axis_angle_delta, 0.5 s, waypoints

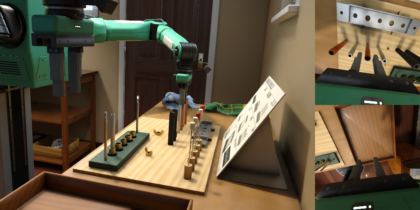R 485 -476 294, 0 0 -100, -6 -100 0, 34. L 563 242 134, 0 0 -100, 1 -100 0, 31. Base. Camera 778 -922 387, -26 94 -22, 96 28 4

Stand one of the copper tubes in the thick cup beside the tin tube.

right position: 0.0 0.0 0.0
left position: -0.1 0.0 -1.3
base: 0.0 0.0 0.0
